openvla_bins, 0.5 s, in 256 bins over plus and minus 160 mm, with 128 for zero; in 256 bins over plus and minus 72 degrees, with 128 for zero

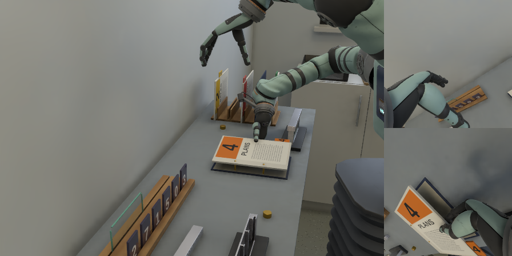R 194 42 1376, -24 40 -88, 6 91 40, 0, tips 13 33 104, 18 44 105, 4 45 105. L 79 -155 1055, 0 94 35, 100 1 -2, 81, tips 13 10 103, 18 -89 104, 3 -90 105. Base. Camera 571, 1 -94 -35

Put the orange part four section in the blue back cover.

127 134 130 133 128 127 1 129 128 128 128 128 128 128 128 128 128 128 128 128 128 128 255 128 128 128 128 128 128 128 128 128 128 128 128
